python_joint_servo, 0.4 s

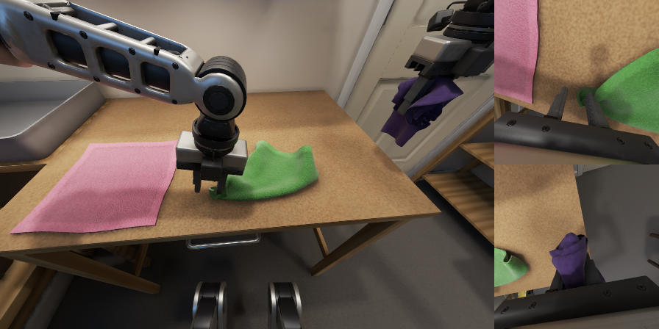R joints 116 60 -96 89 -78 107 25, 446 -351 250, 0 -1 -100, 9 -100 1, 23. L joints 116 20 -109 117 110 -85 94, 324 81 135, -2 24 -97, 6 -97 -24, 34. Torso joints 222. Base. Head 0 47. Camera 119 0 424, 68 0 -73, 0 -100 0
right.servo_j([2.017, 1.054, -1.676, 1.562, -1.356, 1.864, 0.433])
right.gripper.move(0.023)
left.servo_j([2.023, 0.350, -1.899, 2.046, 1.912, -1.487, 1.634])
left.gripper.move(0.034)
torso.move(0.222)
base.move(0.000, 0.000, 0.000)
head.move(0.000, 0.820)

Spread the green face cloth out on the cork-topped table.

right.servo_j([2.017, 1.054, -1.676, 1.561, -1.356, 1.864, 0.431])
right.gripper.move(0.020)
left.servo_j([2.087, 0.448, -1.808, 2.067, 1.990, -1.521, 1.584])
